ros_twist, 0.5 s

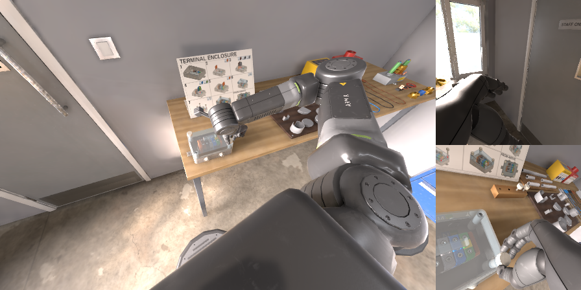R 374 -305 89, 0 0 -100, 45 -89 0, 17, tips 15 30 124, 24 62 126, 6 61 125, -10 43 56, -22 42 51. L 295 446 448, 74 -9 -66, -40 -86 -33, 96, tips 15 12 123, 21 -106 124, 4 -106 125, -13 -107 122, -28 -104 102. Base. Head -32 50. Camera 59 -39 553, 53 -34 -78, -53 -84 1

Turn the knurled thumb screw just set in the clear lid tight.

right_twist: {linear: {x: -0.003, y: -0.002, z: 0.000}, angular: {x: -0.01, y: 0.00, z: 0.07}}
right_gripper: {position: 0.003}
right_thumb: {thumb_x: -0.006, thumb_y: -0.028, thumb_z: 0.010}
right_index: {index_x: 0.004, index_y: 0.016, index_z: 0.006}
right_middle: {middle_x: 0.000, middle_y: 0.008, middle_z: 0.004}
right_ring: {ring_x: 0.000, ring_y: 0.000, ring_z: 0.000}
right_little: {little_x: 0.000, little_y: 0.000, little_z: 0.000}
left_twist: {linear: {x: -0.001, y: -0.002, z: 0.001}, angular: {x: 0.00, y: 0.00, z: 0.00}}
left_gripper: {position: 0.096}
left_thumb: {thumb_x: 0.000, thumb_y: 0.000, thumb_z: 0.000}
left_index: {index_x: 0.000, index_y: 0.000, index_z: 0.000}
left_middle: {middle_x: 0.000, middle_y: 0.000, middle_z: 0.000}
left_ring: {ring_x: 0.000, ring_y: 0.000, ring_z: 0.000}
left_little: {little_x: 0.000, little_y: 0.000, little_z: 0.000}
cmd_vel: {linear: {x: 0.000, y: 0.000}, angular: {z: 0.000}}
head: {pan: 0.00, tilt: 0.00}
